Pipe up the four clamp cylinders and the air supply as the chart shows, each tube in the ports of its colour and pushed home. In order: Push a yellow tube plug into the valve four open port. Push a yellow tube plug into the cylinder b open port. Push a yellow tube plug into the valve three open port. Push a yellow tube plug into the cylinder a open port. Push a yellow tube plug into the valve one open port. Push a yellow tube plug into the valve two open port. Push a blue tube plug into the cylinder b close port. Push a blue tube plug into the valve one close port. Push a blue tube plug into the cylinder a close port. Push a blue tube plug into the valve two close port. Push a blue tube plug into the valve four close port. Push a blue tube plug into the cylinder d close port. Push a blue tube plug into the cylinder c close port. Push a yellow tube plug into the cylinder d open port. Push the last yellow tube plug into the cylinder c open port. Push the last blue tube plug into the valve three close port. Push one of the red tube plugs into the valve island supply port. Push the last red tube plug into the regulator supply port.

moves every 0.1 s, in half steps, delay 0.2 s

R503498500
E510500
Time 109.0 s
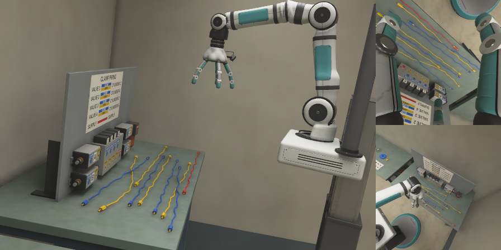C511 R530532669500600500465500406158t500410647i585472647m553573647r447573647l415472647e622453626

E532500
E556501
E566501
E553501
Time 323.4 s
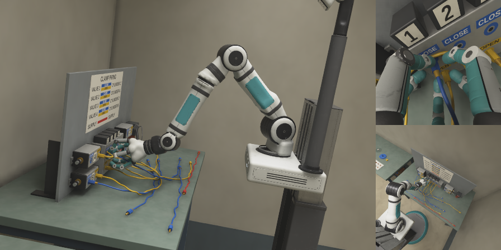C511 R440618634411542518543590507037t500478644i526489645m517523647r484523647l471491647e544502632

R520484499t500481505i511502503l501500500
R530476496l502501500
R536464494t500492502i506503502l503501500
R538450494t500498501i503503501
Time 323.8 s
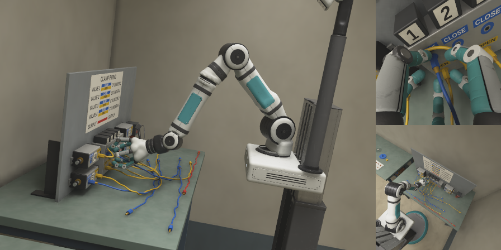C511 R444616633411542518543590507047t500462650i533489648m517523647r484523647l471490647e547499632

R539438489t500510497i495502498m497497498r502497498l504501498
R548436479499494496500t500517494i487502495m494492496r505492496l508503496
R560442461498484492500t500516495i486502495r506492497l508503497
R559456436498472484500t500503499i496499500m502503501r498503501l497499501
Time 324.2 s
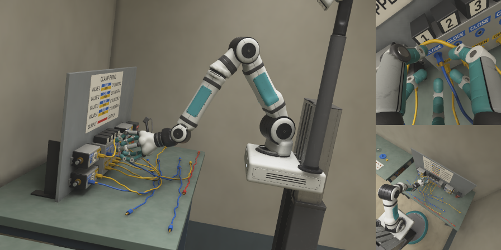C511 R451605631411542517544590507043t500465649i533492648m516522646r484521646l474492646e560490633

R549470414499460473500r496506503
R537484399503452464500
R527492393506448461500m502502501
R520502391511446458500i501500500
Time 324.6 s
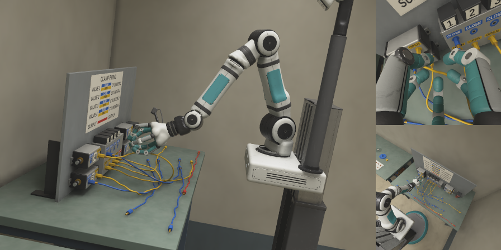C511 R464597612419558493556580520039t500472646i526491646m516522646r484522646l474491646e576482636

R517508394517444456500
R513516397521444457500
R511520402524448460500
R507526413525454464500
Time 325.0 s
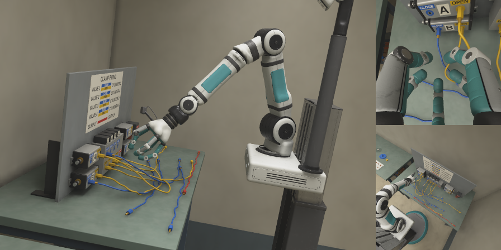C511 R468599591443579476563561548040t500472647i527491647m517523646r483523647l473491646e574484633

R504532424524458466500
R503540435523462471500
R503548441524466473500
R503558449524470475500
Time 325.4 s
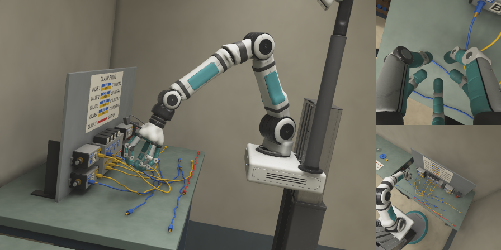C511 R469607573474594478554533578040t500472647i527491646m517523646r483523647l473491646e560492623

R501566458523474477500
R503564472516484483500
R503552487509492489500
R503528497
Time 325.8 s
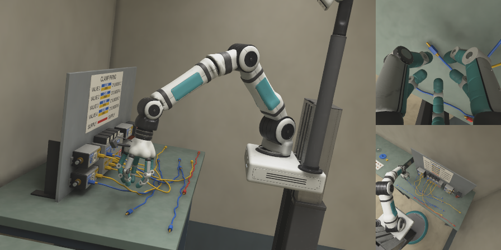C511 R470622562497600494540507592040t500472647i527491646m517523646r483523647l473491646e548506611

R502510501
hold
hold
Rt500494500i496501500m498497500r502497500l504501500
